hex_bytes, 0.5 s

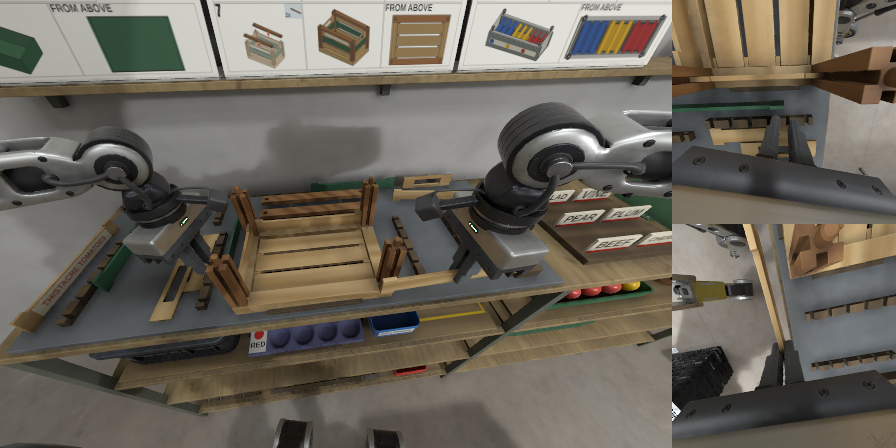R 195 302 198, 2 100 0, -16 0 99, 5. L -242 339 243, 8 100 -1, -13 0 -99, 13. Base. Camera 425, 0 70 71, 100 0 0

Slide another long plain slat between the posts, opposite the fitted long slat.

D2F8AE51D8137CE81BFFF7768A583E7BC7BDC5DE84800800800
